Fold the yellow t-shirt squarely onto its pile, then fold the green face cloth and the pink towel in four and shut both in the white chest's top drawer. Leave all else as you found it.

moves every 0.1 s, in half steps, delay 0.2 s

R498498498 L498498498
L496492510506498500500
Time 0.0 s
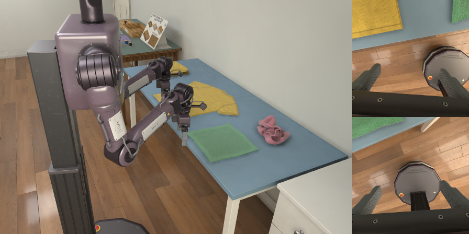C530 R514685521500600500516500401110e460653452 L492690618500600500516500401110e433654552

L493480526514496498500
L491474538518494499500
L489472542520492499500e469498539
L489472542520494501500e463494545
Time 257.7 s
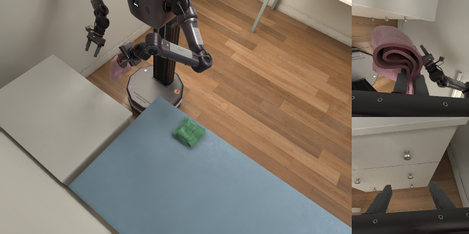C560 R381787523460574447420500560070e372703625 L444727466441567545447426540010e549711453

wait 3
R496518491492500505500
R489536480485500510497
R487542478483500513500
R487538478483500513500
R485536477483500513500
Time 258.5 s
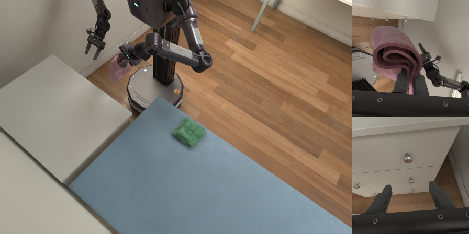C560 R379793519455567441420500560070e375713623 L444727466441567545447426540010e549711453

R485534477484500511497
R485532477484500511500
R486530476483500513500
R486528476486500512500
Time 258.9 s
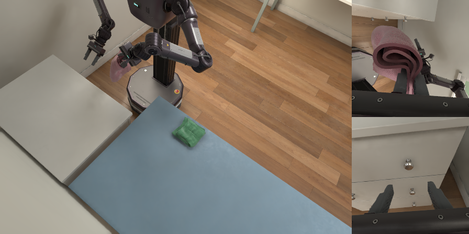C560 R375802513449553432420500560064e379725619 L444727466441567545447426540010e549711453

R486528476487500511500
R483526474485500510500
R483526474487500511497
R483524474487500511500
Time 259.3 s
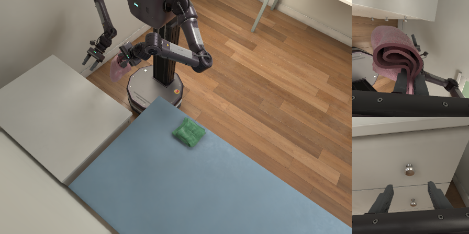C560 R371808507445540427420500560064e385734614 L444727466441567545447426540010e549711453

R485522475488500509500
R484516476488500509496
R484514476488500509500
R484512479491500507500
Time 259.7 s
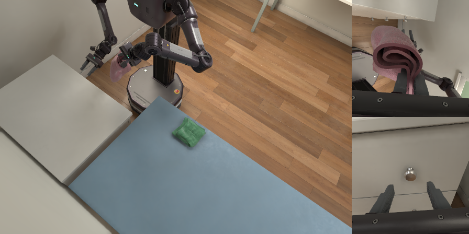C560 R368812502443530424420500560060e390742607 L444727466441567545447426540010e549711453

R485510482
R485506482e496506479
R487504483e492504482
R493502491
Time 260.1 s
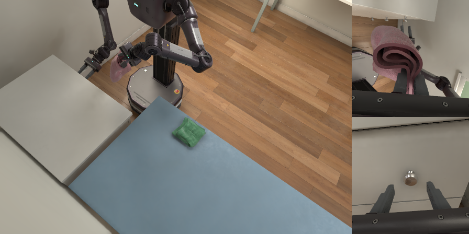C560 R364815497442525423420500560060e392745602 L444727466441567545447426540010e549712453

R498500499
hold
hold
hold
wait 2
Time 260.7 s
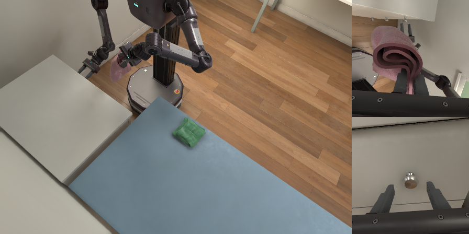C560 R363815496442526423420500560060e391745601 L444727466441567545447426540010e549712453

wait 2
R499500502
hold
R498498499500500500497
R493502489500500500497
R486506480500500500496
R484506479
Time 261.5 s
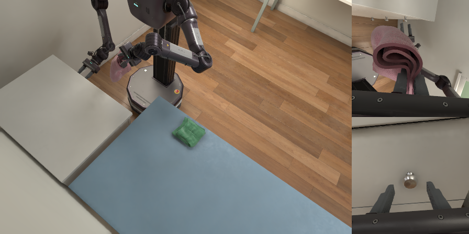C560 R363816495442526423420500560060e391745600 L444727466441567545447426540010e549712453

R487504483500500500496
R488502488
R492502490500500500492
R494502494
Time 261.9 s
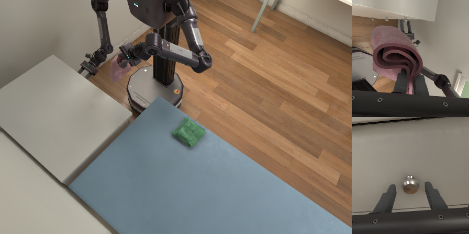C560 R360817491442526423420500560054e392746597 L444727466441567545447426540010e549712453

R498500496
R498498499
hold
R499498502498500499489
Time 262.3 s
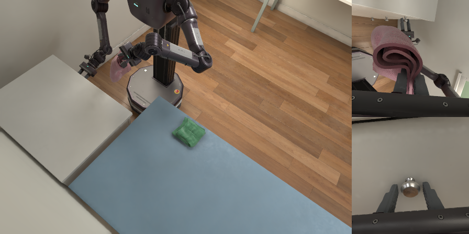C560 R358818489442526423420500560046e392747596 L444727466441567545447426540010e549712453

hold
R502498501500500500500
hold
hold
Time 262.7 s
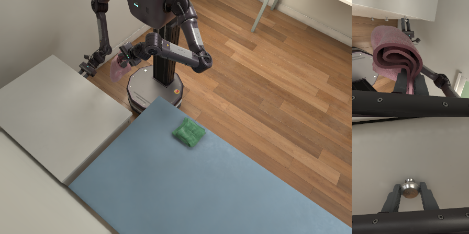C560 R358818489442526423420500560035e392747596 L444727466441567545447426540010e549712453

R502498501500500500488
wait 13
R502498504
R506498506
R507498509
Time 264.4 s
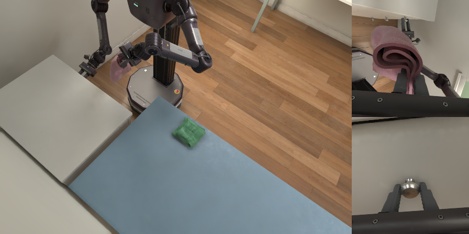C560 R358818489442526423420500560034e392747596 L444727466441567545447426540010e549712453

R511498513
R515498518
R519498523
R522498529
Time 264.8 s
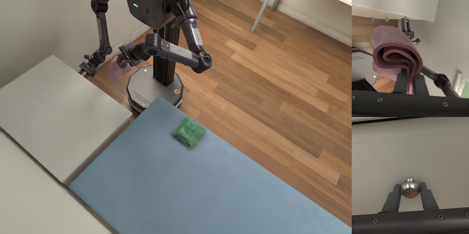C560 R358818490442526423420500560034e392747596 L444727465441567545446426540010e549712453

R528498535
R532498540
R533498543
R530498539
